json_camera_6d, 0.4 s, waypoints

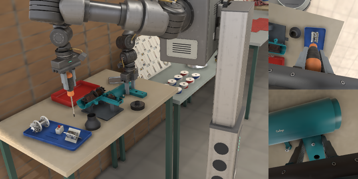R -22 5 1755, 5 90 44, 59 -38 71, 43. L -263 -18 1241, 6 90 44, -60 38 -70, 29. Base. Camera 791, -4 -90 -44
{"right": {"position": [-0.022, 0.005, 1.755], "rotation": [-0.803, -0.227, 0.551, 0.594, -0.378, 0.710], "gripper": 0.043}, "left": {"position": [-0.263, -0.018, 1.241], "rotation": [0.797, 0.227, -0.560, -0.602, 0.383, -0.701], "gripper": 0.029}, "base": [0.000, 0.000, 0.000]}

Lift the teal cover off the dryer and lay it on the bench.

{"right": {"position": [-0.022, 0.006, 1.756], "rotation": [-0.803, -0.228, 0.551, 0.594, -0.377, 0.710], "gripper": 0.058}, "left": {"position": [-0.263, -0.018, 1.241], "rotation": [0.797, 0.228, -0.560, -0.602, 0.383, -0.701], "gripper": 0.000}, "base": [0.000, 0.000, 0.000]}
